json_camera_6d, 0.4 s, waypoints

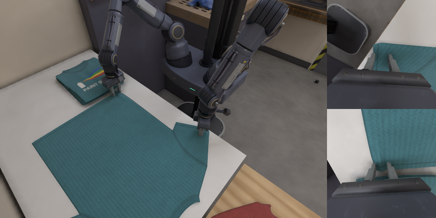R -266 -95 1071, -1 66 75, -69 54 -49, 31. L 178 99 901, 0 66 75, -20 74 -65, 36. Base. Camera 756, 0 -66 -75
{"right": {"position": [-0.266, -0.095, 1.071], "rotation": [0.728, 0.517, -0.449, -0.685, 0.543, -0.486], "gripper": 0.031}, "left": {"position": [0.178, 0.099, 0.901], "rotation": [0.979, 0.155, -0.134, -0.205, 0.736, -0.645], "gripper": 0.036}, "base": [0.000, 0.000, 0.000]}

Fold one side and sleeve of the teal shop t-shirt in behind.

{"right": {"position": [-0.266, -0.094, 1.073], "rotation": [0.725, 0.520, -0.452, -0.689, 0.545, -0.478], "gripper": 0.031}, "left": {"position": [0.178, 0.100, 0.903], "rotation": [0.980, 0.150, -0.134, -0.201, 0.734, -0.649], "gripper": 0.028}, "base": [0.000, 0.000, 0.000]}
